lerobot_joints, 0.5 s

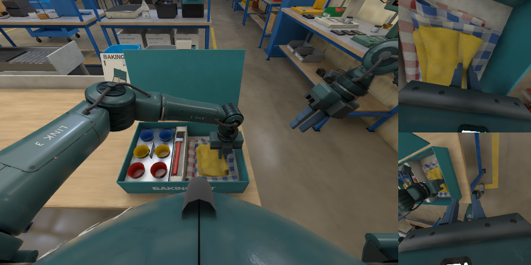R joints 98 74 -95 106 -68 81 -149, 414 -299 229, -2 38 -93, -1 -93 -38, 29. L joints 82 -5 -108 71 -91 70 -101, 429 -95 43, -1 -1 -100, 2 -100 1, 11. Torso joints 424. Base. Head 0 49. Camera 107 0 549, 66 0 -75, 0 -100 0
{"right_j1.pos": 97.9, "right_j2.pos": 74.1, "right_j3.pos": -95.1, "right_j4.pos": 106.5, "right_j5.pos": -67.7, "right_j6.pos": 80.9, "right_j7.pos": -148.8, "right_grip.pos": 26, "left_j1.pos": 82.2, "left_j2.pos": -5.5, "left_j3.pos": -108.4, "left_j4.pos": 71.0, "left_j5.pos": -91.0, "left_j6.pos": 70.3, "left_j7.pos": -101.3, "left_grip.pos": 10, "t1.pos": 423.6, "forward.pos": 0.0, "left.pos": 0.0, "turn_left.pos": 0.0, "pan.pos": 0.0, "tilt.pos": 48.8}

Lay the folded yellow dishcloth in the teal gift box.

{"right_j1.pos": 97.9, "right_j2.pos": 74.1, "right_j3.pos": -95.1, "right_j4.pos": 106.5, "right_j5.pos": -67.7, "right_j6.pos": 80.9, "right_j7.pos": -148.8, "right_grip.pos": 26, "left_j1.pos": 82.0, "left_j2.pos": -6.2, "left_j3.pos": -107.9, "left_j4.pos": 70.2, "left_j5.pos": -91.1, "left_j6.pos": 69.6, "left_j7.pos": -101.5, "left_grip.pos": 23, "t1.pos": 423.6, "forward.pos": 0.0, "left.pos": -0.1, "turn_left.pos": 0.0, "pan.pos": 0.2, "tilt.pos": 48.8}
